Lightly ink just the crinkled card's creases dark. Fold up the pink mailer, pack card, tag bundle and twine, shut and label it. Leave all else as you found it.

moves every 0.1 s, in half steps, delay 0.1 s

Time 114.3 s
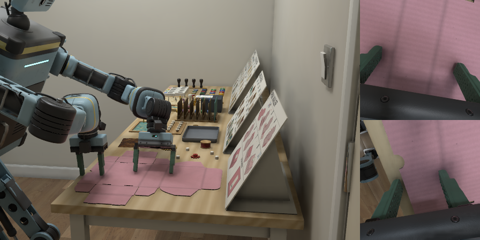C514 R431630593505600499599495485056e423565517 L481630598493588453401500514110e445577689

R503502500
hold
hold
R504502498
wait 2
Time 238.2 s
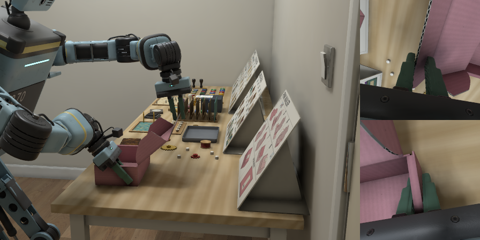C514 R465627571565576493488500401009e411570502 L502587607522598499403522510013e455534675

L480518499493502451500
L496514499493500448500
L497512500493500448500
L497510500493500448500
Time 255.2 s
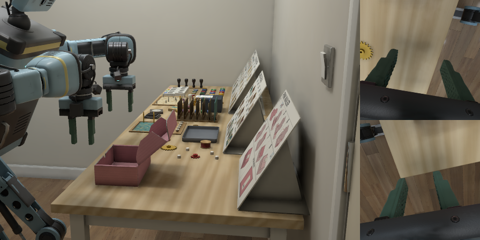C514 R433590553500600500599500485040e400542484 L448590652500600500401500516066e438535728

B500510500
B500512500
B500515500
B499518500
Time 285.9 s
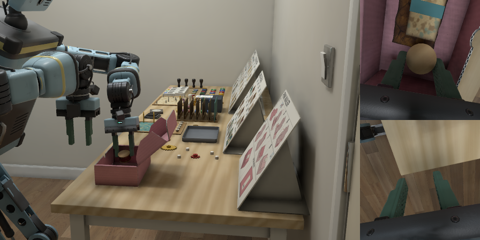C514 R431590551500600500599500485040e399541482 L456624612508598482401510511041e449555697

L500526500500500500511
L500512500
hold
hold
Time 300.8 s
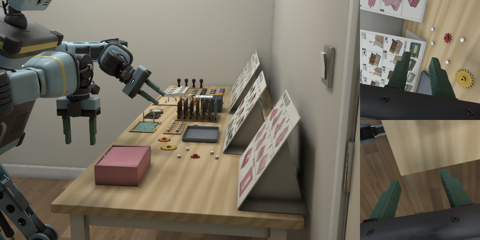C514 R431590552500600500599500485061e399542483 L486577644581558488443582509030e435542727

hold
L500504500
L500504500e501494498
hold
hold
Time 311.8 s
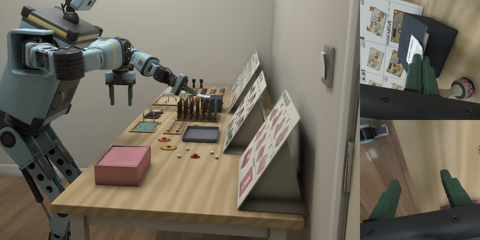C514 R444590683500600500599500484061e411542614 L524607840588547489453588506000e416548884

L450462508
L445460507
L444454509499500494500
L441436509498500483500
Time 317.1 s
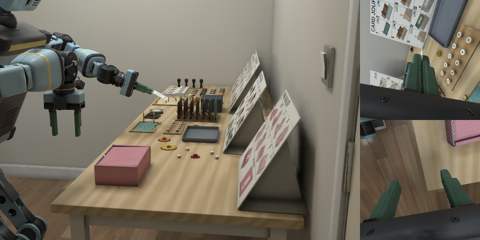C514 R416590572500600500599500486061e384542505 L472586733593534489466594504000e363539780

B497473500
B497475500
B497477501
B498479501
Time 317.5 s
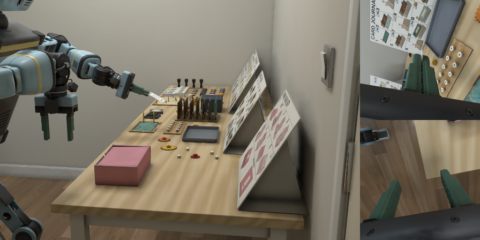C514 R413590561500600500599500486061e382542493 L469586722593534489466594504000e359539768

B498481500
B498483500
B498485500
B499488500
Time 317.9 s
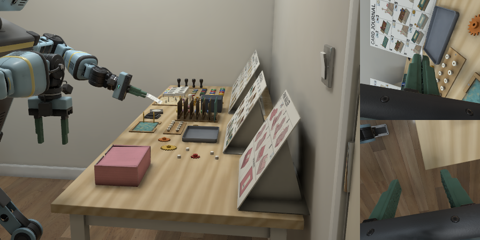C514 R411590552500600500599500486061e379542483 L466586713593534489466594504000e357539759

B499490500
B499493500
B499495500
hold
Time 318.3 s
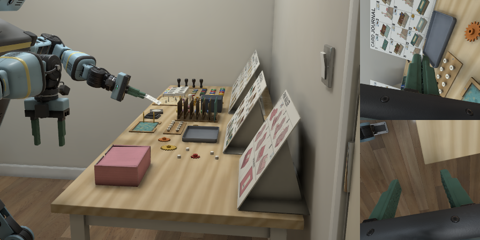C514 R410590549500600500599500486061e378542480 L466586710593534489466594504000e356539756

hold
hold
R542510518506500499460 L494504454
R583518534514500498460 L487506408
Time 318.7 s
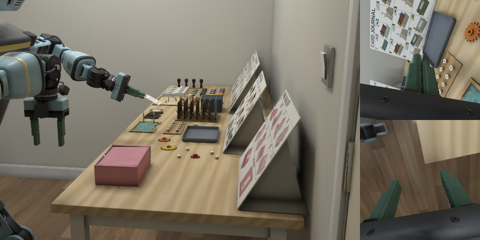C514 R411590550500600500599500486060e378542480 L465587709593534489466594504000e356539755

R600522542517500498460 L494510393
R600522542515500497469 L504510396
R599522543515498497500 L511510396
R600520542517498495500e542514547 L514508393
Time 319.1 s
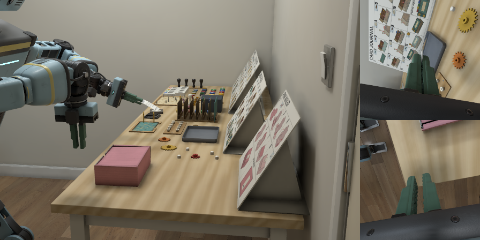C514 R432595558501599512599501486005e387546488 L465589686593535489466594504000e370545752

R600520542517500495500e541512548 L509508387e602540446
R592518538517500495500 L501506380500502500500e602542433
R557512525 L490508379e597544424
R521504509 L477508382e589546415
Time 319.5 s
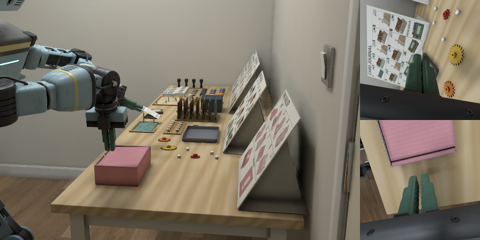C514 R453599567502597524599501487006e397550500 L466591658593535488465594504000e397557737

L466506386e578546409
L458508392e568548403
L455510400e556546401
L457510404e547544400
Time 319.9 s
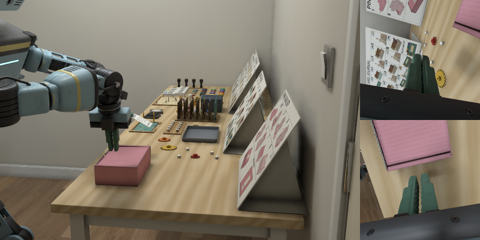C514 R453599567503597524599500487006e397550500 L459592636593535488465594504000e409564721

L467508401e541538392
L477510394e535534387
L482508391501502498500e526528385
L484508392e517524386
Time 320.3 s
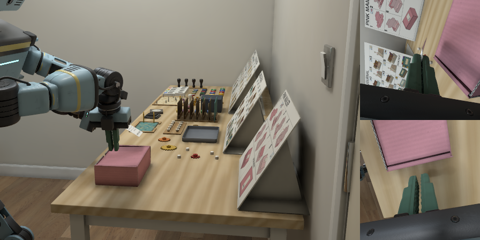C514 R453599567503597524599500487006e397550500 L453595614593535488466594504000e419573698

L484508392e509520387
L486506399e501514396
L490504438
L495502481
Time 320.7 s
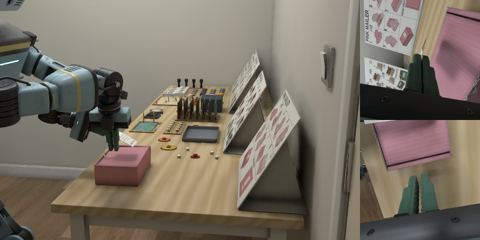C514 R453599567503597524599500487006e397550500 L450596592593534488466594505000e421577673

hold
hold
R518506535 L499524507
R535512572 L500544513
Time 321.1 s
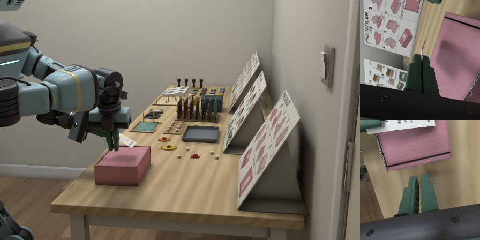C514 R453599568503597524599500487006e397550500 L450597591593534488466594505000e421578671

R538516587 L502548517
R533518580 L500540513
R523522564 L495534503
R513524554e518506551 L493528499
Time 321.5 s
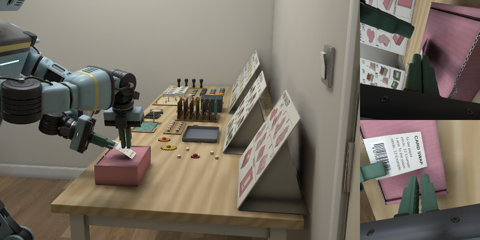C514 R461603587502597524599501487006e407553519 L450607594593534488466594505000e418583674

R508526550501500498500e513506541 L493524499
R506526546 L494520501
R505516529 L496512502
hold
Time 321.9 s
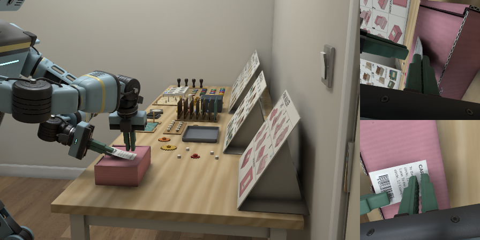C514 R463608596503597524599501487006e409554526 L448612594593534488466594505000e417585674

R501500498
hold
hold
R501504498
R501510498
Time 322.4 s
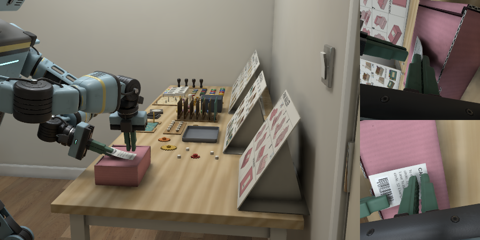C514 R463608596503597524599500487006e409554527 L448612594593534488466594505000e417585674

R503512500
R503510500500498500500
R503510500
R503512500
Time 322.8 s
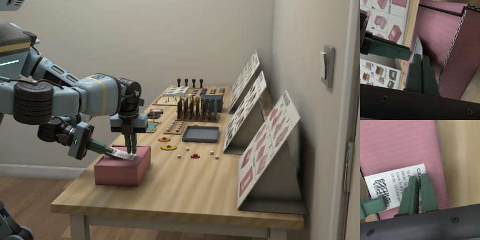C514 R463610596503597524599500487006e409556527 L448612594593534488466594505000e417585674

R502512501
R500510500
R500510500
R498512499
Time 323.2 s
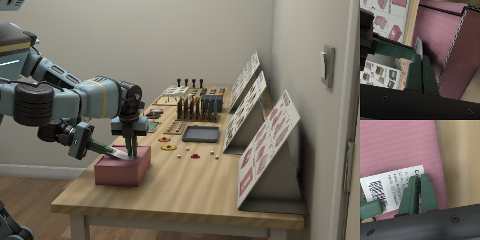C514 R464613596503597524599500488006e409557528 L448612594593534488466594505000e417585674

R500500500
hold
R500500500
hold
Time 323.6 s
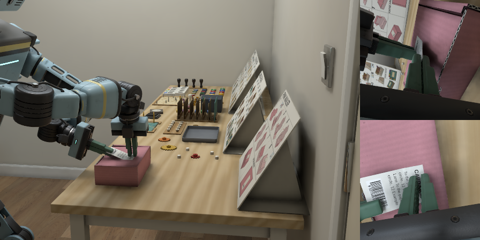C514 R464613596503597524599500488006e409557528 L448612594593534488466594505000e417585674

hold
hold
R500502500
R500506500
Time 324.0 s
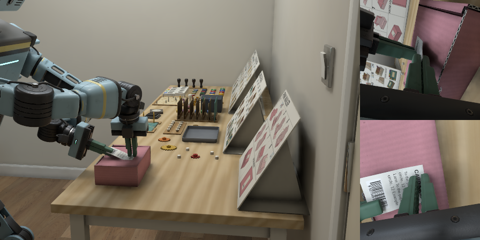C514 R464613596503597524599500488006e409557528 L448612594593534488466594505000e417585674

R500508500
hold
hold
hold
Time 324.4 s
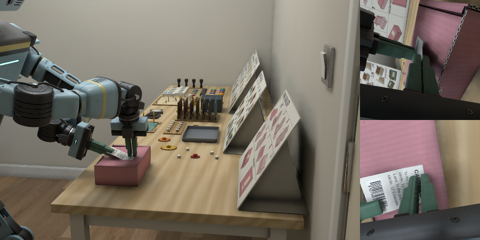C514 R464613596503597524599500488005e409557528 L448612594593534488466594505000e417585674

L498500499500500500512
hold
R500506500
L496498499
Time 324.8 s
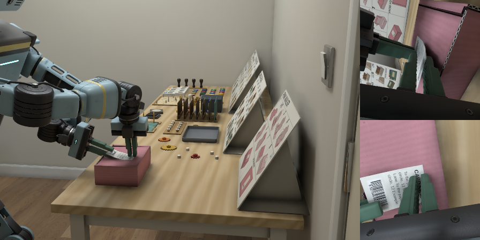C514 R464613596503597524599500488005e409557528 L448612594593534488466594505012e417585674

L476494501
L454490506
L444494509
L447502509498498499496
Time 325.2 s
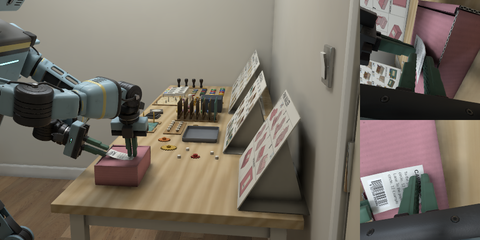C514 R464613596503597524599500488005e409557528 L443610595593534488466594505012e416586673

L462520506e489516491
L480536502
L497542500
L506540499
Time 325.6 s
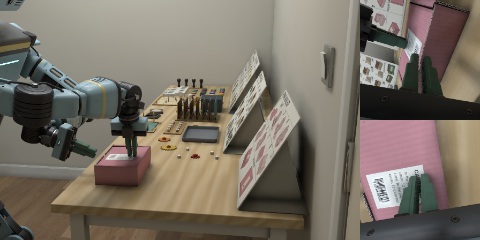C514 R464613596503597524599500488005e409557528 L434614596593534488467594504007e413590672

L514528498
L518516499
L514508498
hold
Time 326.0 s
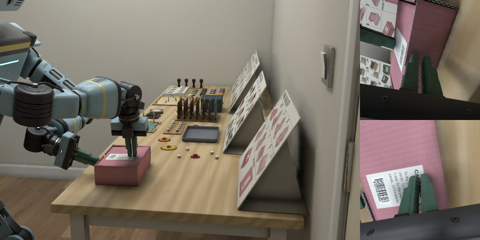C514 R464613596503597524599500488005e409557528 L437621596593534488467594504007e412592673

L500500500
hold
R497506500
R486506502
R475506503
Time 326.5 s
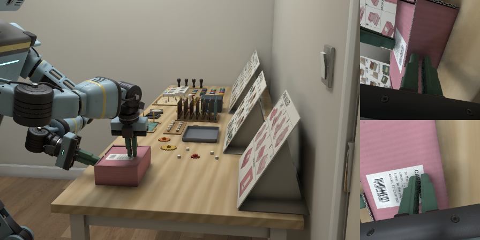C514 R464613596503597524599500488006e409557528 L437621595593534488467594504007e412592673

R468506505
R466506504
R465504505
R466504504
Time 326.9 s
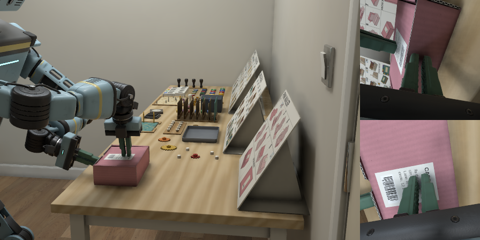C514 R457613597504597524599499488006e407558523 L437621595593534488467594504007e412592673

R468504505
R468504505
R468504505
R471502505
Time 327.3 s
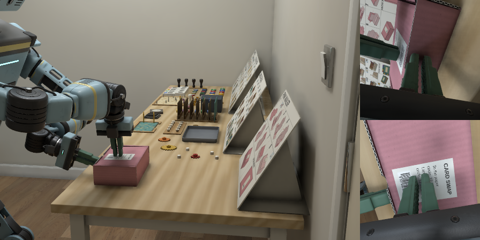C514 R451613597503597524599500488006e406559521 L437621595593534488467594504007e412592673

R482502503
hold
hold
hold
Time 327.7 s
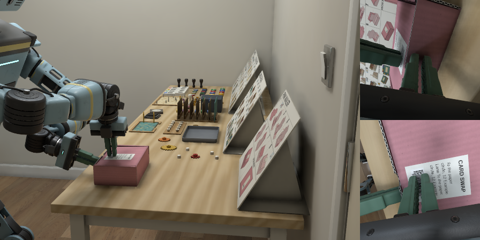C514 R447613598503597524599500488006e405560520 L437621595593534488467594504007e412592673

R501476496500500500540 L479494507500500503523
R498452486500500500540 L462486521
R495444455497500500539 L471480551502500507500e505490542
R489452422494502501500 L492478581503500513500e511476576
